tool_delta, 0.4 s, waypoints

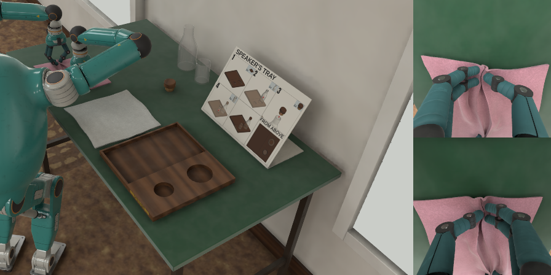R -427 1191 1718, -1 100 -1, -81 -2 -59, 1, tips 0 -6 141, 12 13 145, -12 11 145. L -570 1193 1888, -2 100 -1, 80 2 59, 5, tips 0 10 140, 12 -12 143, -12 -12 143. Base. Camera 1208, 6 64 76, 100 -9 0

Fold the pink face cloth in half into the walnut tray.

R500498501500500500499t500514493i500484494m500485494 L500501500500500500495t500486495i500516495m500513496 B500500500
